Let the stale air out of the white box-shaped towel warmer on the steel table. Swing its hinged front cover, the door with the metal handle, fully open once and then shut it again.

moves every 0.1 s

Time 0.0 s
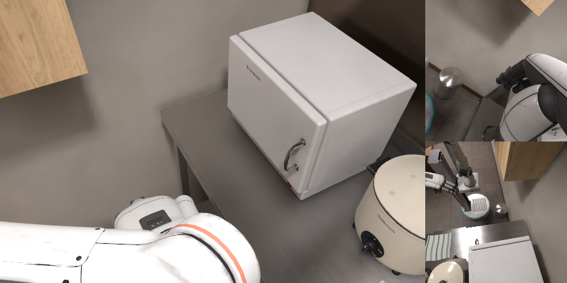C547 R475637308499600500456500590136t521485675i530648677m506649678r482650673l460647646e393585293

R499500501
R500501505498499498500t500506501i500494501m500494500r500494500l500496502
R502503511495497496500t500511501i500489501m500488500r500488500l500492504
R504506518491496493500t500511501i500488501m500488500r500488500
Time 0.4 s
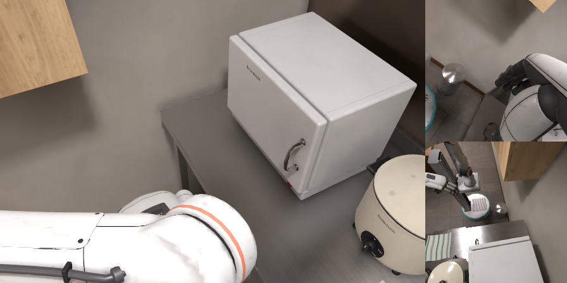C547 R477638311503600494454506588125t521493677i530639678m506640678r482640673l460641649e392585293

R507509524488496489500t500512500i500489500m500488500r500488500
R508510528488496487500t500512500i500489500m500488500r500488500l501497502
R508511530489497486500t500512500i500490500m500488500r500488500l501496502
R508511531491498483500t500512500i500489500m500488500r500488500
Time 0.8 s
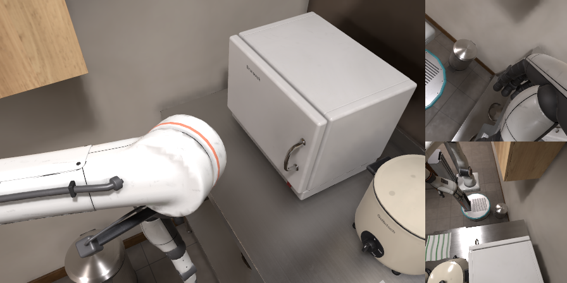C547 R482643321521595476453532583096t521508677i530625678m506625678r482625673l461636651e388585295

R508511532493498482500t500512500i500489500m500488500r500488500l500494503
R509511532495499481500t500510500i500489500m500488500r500488500l500492503
R510513532497500481500t500510500i500489500m500488500r500488500l500491503
R509512531499500481500t500509500i500488500m500488500r500488500l500490501
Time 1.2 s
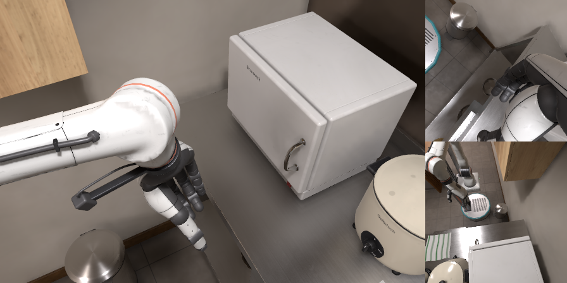C547 R488648335545583467464551579067t521521677i530611678m506609678r482610673l462623656e381584294

R509512530501500480500t500509500i500488500m500488500r500488500l499492500
R510513531503500480500t500509500i500488500m500490500r500495500l499494499
R510513531505499480500t500509500i500494500m500495500r500495500l500492499
R510513530507499481500t500499500m500499500r500497500l500489500
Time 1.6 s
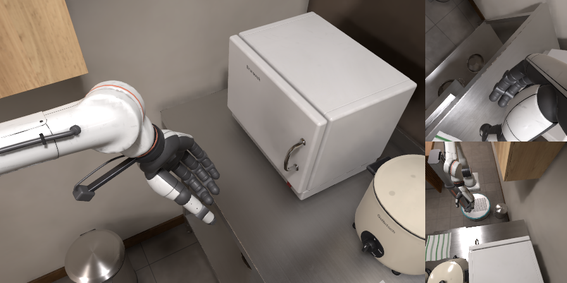C547 R495653348566568468481557580045t521532677i530598678m506598678r482600673l461613655e375584291

R510513529508499482500t500507498i500494498m500496499l500486500
R511513529509498482500t500501500i500499500m500499500l500499500
R512514530510497483500t500504500r500499500l500498500
R511515530511496484500t500498500i500501500m500501500l500496500
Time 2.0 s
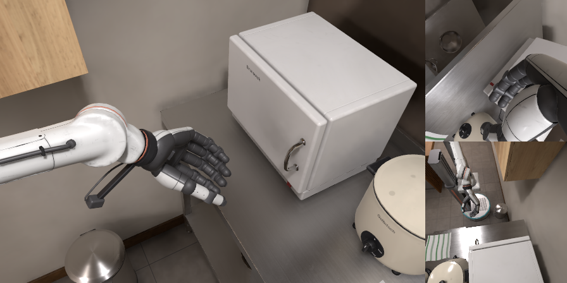C547 R501658361582552476494549587041t521534676i530597678m506597678r482598673l461606655e373585289

R512515530512495484500t501508499i500496499m500498500l500494500
R513515529513493486500t500502500i500501500m499500500l500499500
R514515528514492488500t500503500i500499500m500499500l500499500
R517515527514491489500t499497501i500503501m500501500
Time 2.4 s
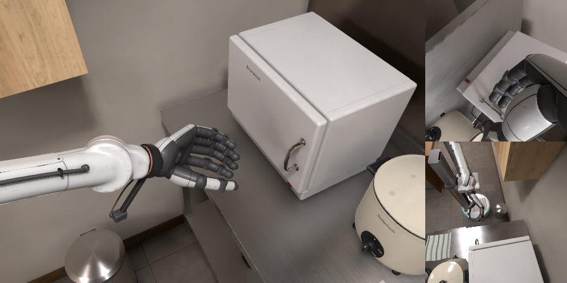C547 R508663374592539492494533594037t522538676i530595678m505596678r482598673l461601655e376584291

R519515527514491490500
R521515526515489491500
R523514522514488493500
R526512517513487494500
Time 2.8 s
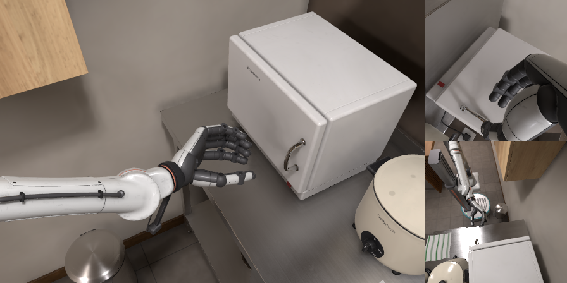C547 R519668386595527513483514597040t521536677i530597678m506597678r482598673l461601655e388585300

R529510513513487495500
R525509508511488496500
R520507505508490497500
R512503502505494498500
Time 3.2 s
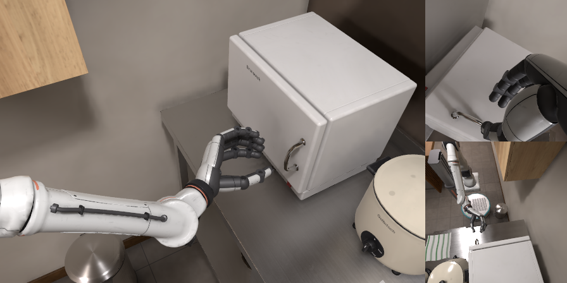C547 R529671391593520531468501595040t521535677i530597678m506597678r482598673l461601655e405589306

hold
hold
hold
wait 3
R498499499
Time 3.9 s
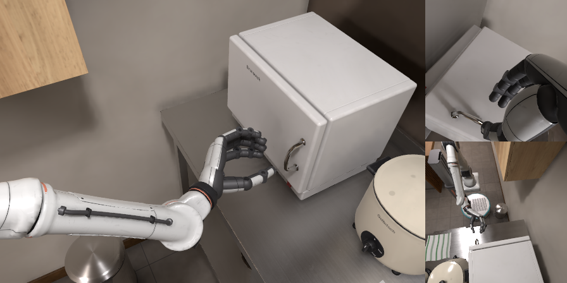C547 R529671390593519532467501594040t521535677i530597678m506597678r482598673l461601655e407590306

hold
hold
R500500500t500501500i500498500l500499500
R508504502t500506500i500493500m500495500r500495500l500495500
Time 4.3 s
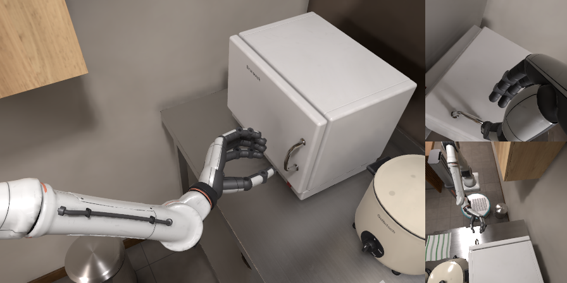C547 R529672390593519532467501594039t521536677i530596678m506597678r482598673l460600655e407589306

R518508505l500495500
R524510507t500505500i500493500m500495500r500495500l501494500
R526510507t500504500i500493500m500495500r500495500l501494500
R523507507t500504500i500493500m500495500r500495500l500494500
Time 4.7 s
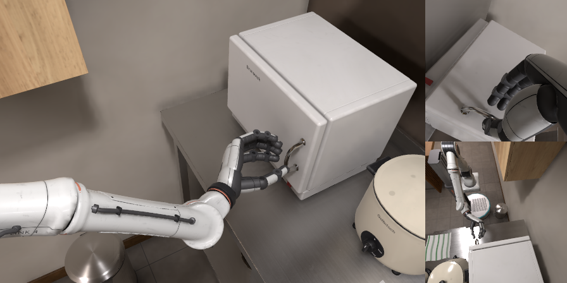C547 R541676393593519532467501595024t521543677i530587679m506590678r482590673l461592655e416594310

R518504506t500504500i500493499m500495500r500495500l500494500
R511501505t500505500i500493499m500495500r500495500l500494500
R506501503t500505500i500494500m500495500r500495500l500494500
R502499501t500505500i500496500m500495500r500495500l500494500
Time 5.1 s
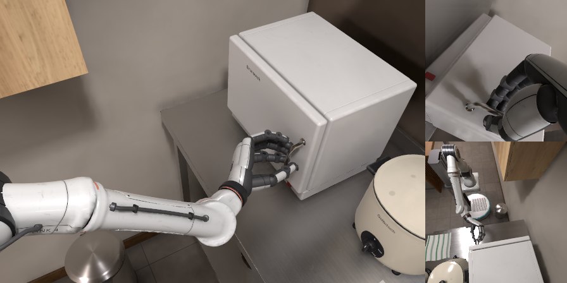C547 R545677395593519532467501594011t522549677i530579678m506583678r482584673l461584655e421597312

Rt500505500i500495500m500495500r500495500l500494500
Rt500505500i500499500m500495500r500495500l500494500
Rt500505500m500495500r500495500
R498499500t499500500m500495500r500495500
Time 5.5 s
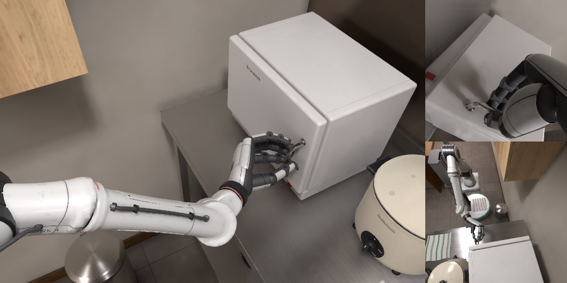C547 R546677395593519532467501594003t522553677i530578679m506577678r482578673l461578655e422597312

R493499498500499500500t500506498i500495498m500499499r500493500l500497500
R487500496500497500500t501517494i499489496m500498498r500497499
R479500492500495500500t503528489i499484494m501496497r501495498
R471499490500493500500t504531488i499483494m501495498r501494497
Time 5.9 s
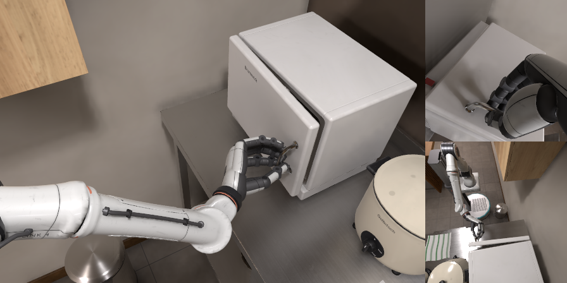C547 R539677393591519537462501593000t521556676i530576678m506574676r482576673l460575656e419595310

R460500490500491500500t504528489m500496498r501495498
R451500490500489500500i498484493r500496498l500499500
R447499491500488500500t503522491m500497499r500499500l500502500
R447499494500488500500
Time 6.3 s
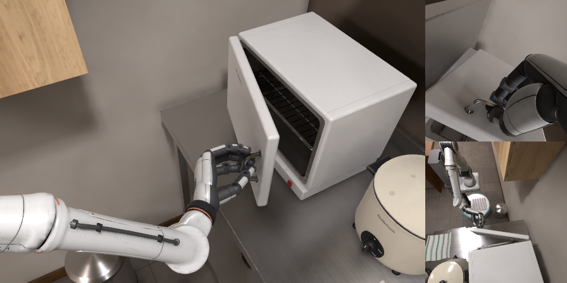C547 R518677390584519551448501585000t521563674i529575678m506573676r483571671l461576655e411591305

R447500498499488500500i499484494l500500499
R445500501499487500500t504521491l500501500
R445500505500487500500t503511495i499490496m500501500r500505500l500504500
R446500508500488500500t501501500i499497498m500503501r500507501l500505500
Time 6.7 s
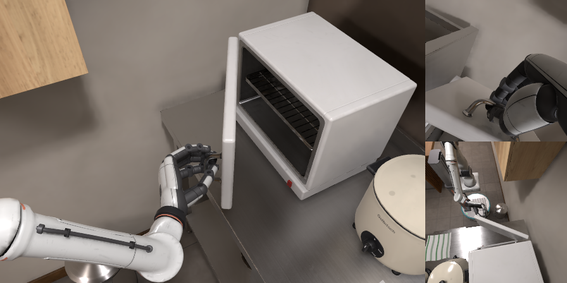C547 R495678392574519565434501575000t521563674i530576678m506574676r483573671l461578655e402587302

R449501510499489500500t500486502i500511501m500508501r499514501l500510500
R455500511500491500500t500491503i500504500m500506502r499506501l500504500
R464500510500492501500t500487502i500508500m500509501r500508501l500507500
R475499507500494500500t500488501i500509500m500511501r500510500l500510500
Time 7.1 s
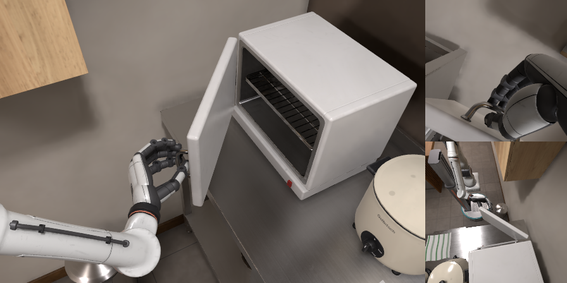C547 R477678396565519573425501566012t521550677i529584678m506583678r482584673l460587655e394586300

R488500504t501486500i500512500m500513500r500511500l501511500
R495500501r500509500l501509500
Rl500505500
R500499500
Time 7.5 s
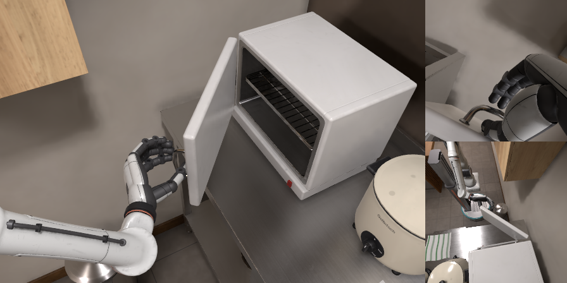C547 R475678397564519574424501565034t522539677i530594678m506594678r482595673l461598655e393586300

hold
hold
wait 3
R496497491t500495500i500505500m500505500r500505500l500504500
R491493482t500491500i500509500m500509500r500509500l500509500
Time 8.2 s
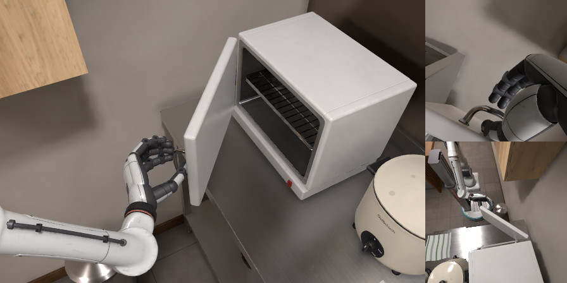C547 R475678396564519574424501565036t522538677i530595678m506595678r482596673l461599655e393585300

R487486477
R486480477l500504500
R491473481
R499469485
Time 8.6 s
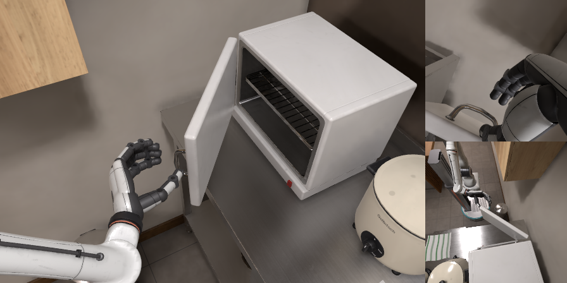C547 R470669386564519574424501565052t522530677i530603678m506603678r482604673l461607655e380584294

R509468488
R518469490
R524474493
R528477498
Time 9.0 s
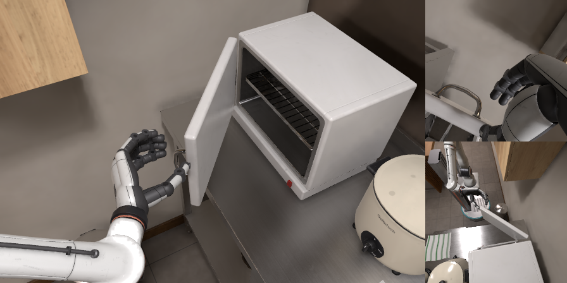C547 R476657382564519574424501565052t522530677i530603678m506603678r482604673l461607655e376584293

R526483508
R519490517500500500500
R504495518500499500500
R490498516500497500500
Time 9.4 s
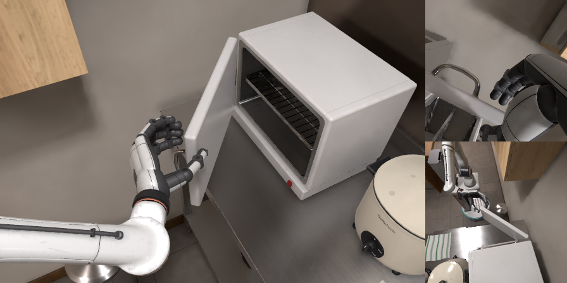C547 R484652387563520575423501564052t522530677i530603678m506603678r482604673l461607655e382584295

R483499513500496500500
R480499512499496500500
R479499510499495500500
R476499509500495500500
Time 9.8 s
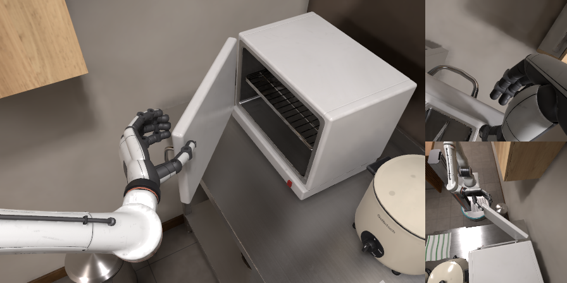C547 R476651392558521578420502559053t522529677i530603678m506603678r482604673l461607655e379584294

R469500511500495500500
R461500515500494500500
R455500521t500501500
R453500527501498500500
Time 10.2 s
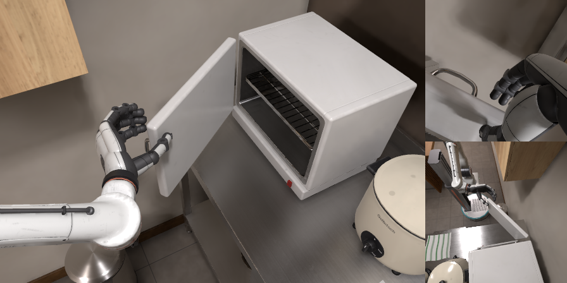C547 R461652399553521582416502554053t521529677i530603678m506603678r482604673l461607655e372585291

R453500532501500499500
R456500535502501499500
R460500536503502499500
R463500537503502499500
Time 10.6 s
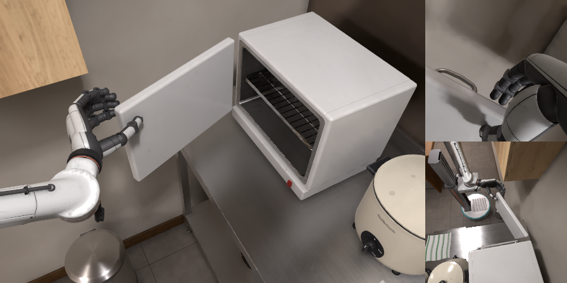C547 R443652414556518580418502557052t522530677i530603678m506603678r482604673l461607655e367586283

R466500539503503499500
R468500540503503499500
R470501543503502499500
R472501547503502499500
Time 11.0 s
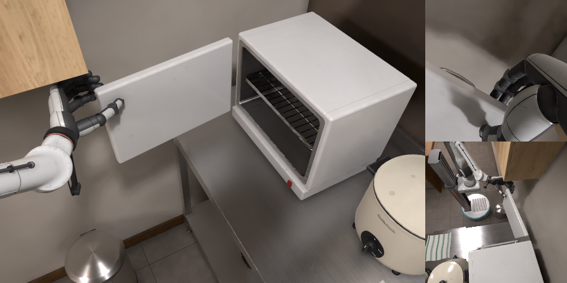C547 R430651432562514577422502562052t522529677i530603678m506603678r482604673l461607655e374585283

R475501549502502499500
R477501551502501498500
R481501552503500498500
R486500550503500499500
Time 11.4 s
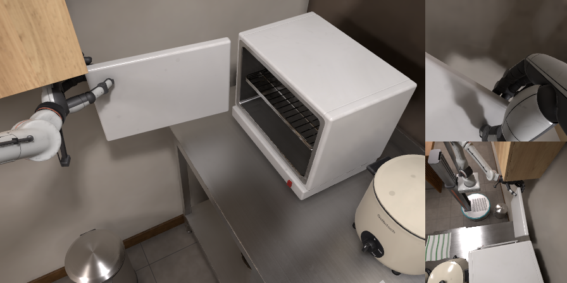C547 R420652454565511575424502565052t522529677i530603678m506603678r482604673l461607655e381584299

R491500541
R494499532501499499500
R497499523
R499499516
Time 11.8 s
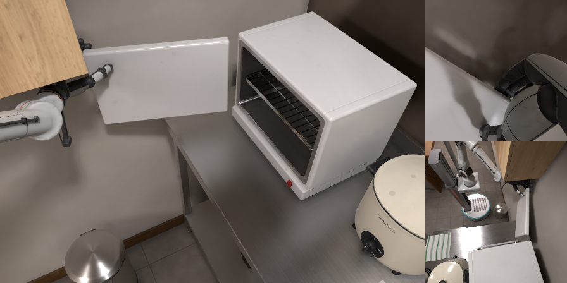C547 R418652469565510575425502566052t522530677i530603678m506603678r482604673l461607655e383586312

R500499508
hold
hold
hold
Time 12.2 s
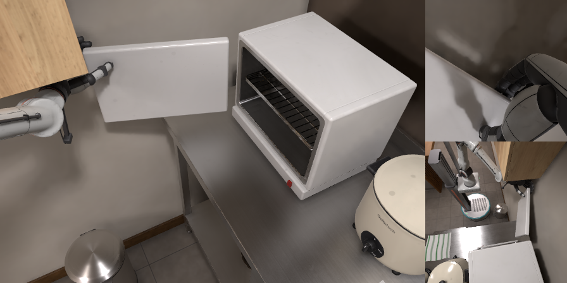C547 R417652470565510575424502565054t522528677i530603678m506603678r482604673l461607655e384587314

R504499490501498500500t499503500
R507499478500496500500
R511499464499495500500t500501500
R515498454498495501500
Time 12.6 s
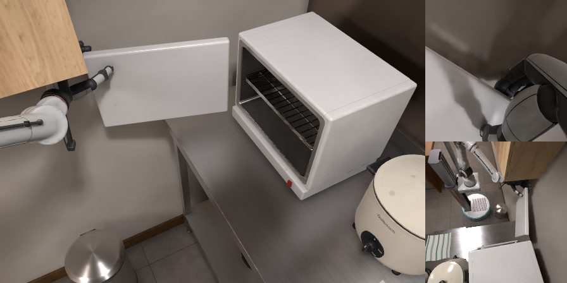C547 R419652462561509578421502561052t521531677i530604678m506603678r482604673l461607655e383585307

R519499448498495501500t500499500
R522499447498496501500
R524500447497498501500
R526499449497500501500
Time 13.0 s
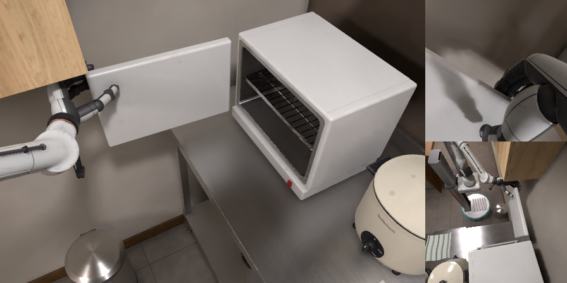C547 R427652440555513583417502555052t521530677i530604678m506603678r482604673l461607655e378584291

R528499452497502501500
R531499453497503501500
R534499454497504501500
R536499456497504501500
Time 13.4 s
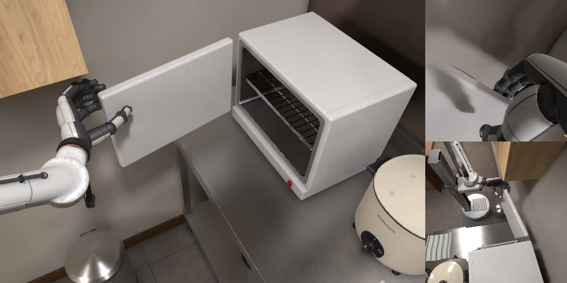C547 R439652419556516581417503556052t521530677i530604678m506603678r482604673l461607655e369586283

R538498460498505501500
R541499462498507501500
R542499464497507501500
R543499466497507501500
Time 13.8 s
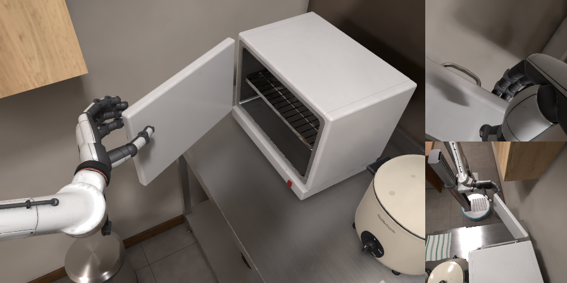C547 R455651402560520577421503561052t521530677i530603678m506603678r482604673l461607655e365586285

R547499468498508501500
R549499472498509501500
R550499475498509501500
R551499478498509501500
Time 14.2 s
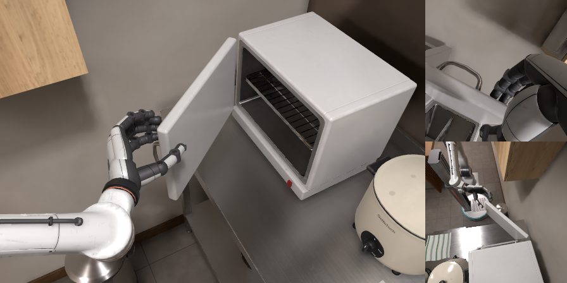C547 R475651389567523571427503568052t521530677i530603678m506603678r482604673l461607655e370585291

R553499481498509501500
R553499484498508501500
R555499488499508501500
R556498493499508501500
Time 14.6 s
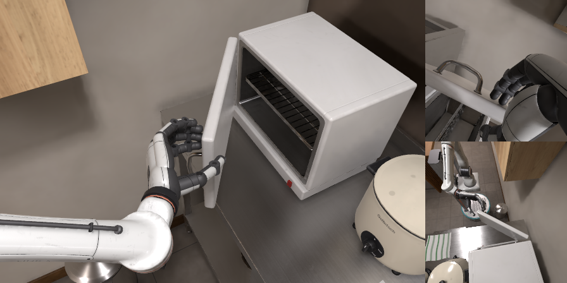C547 R498651381573526563434503575052t521530677i530603678m506604678r482604673l461607655e383584295

R555498498499508501500
R554499501499507500500
R553499504500506500500
R553498507500505500500
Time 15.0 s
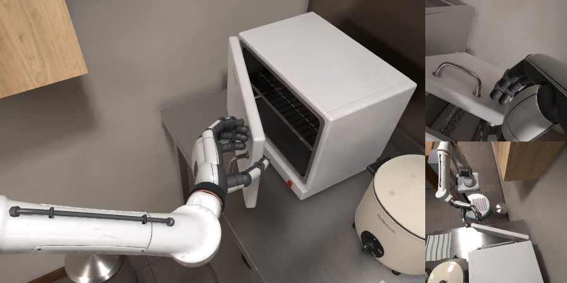C547 R522652381578528556441503581052t521530677i530603678m506603678r482604673l461607655e400587299

R551498510500504500500
R547499512
R539499512
R529498510
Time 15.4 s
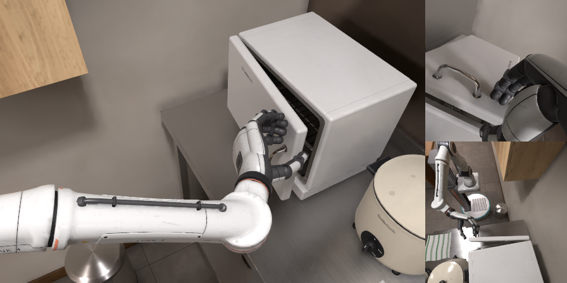C547 R543652385579529553444503582052t521530677i530603678m506603678r482604673l461607655e416593303

R522498509
R518498508
R516499507
R513499506
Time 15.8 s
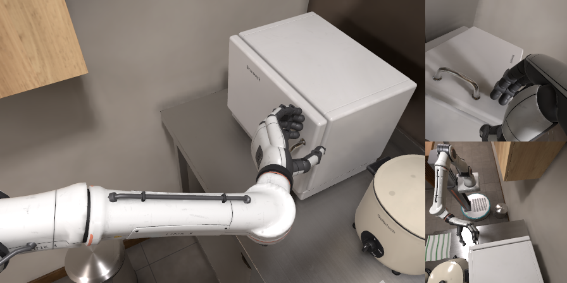C547 R552651388580529553444503583052t521530677i530603678m506603678r482604673l461607655e424597305

R507499504
hold
hold
R493497496t500498500i500502500m500502500r499503501l500503500
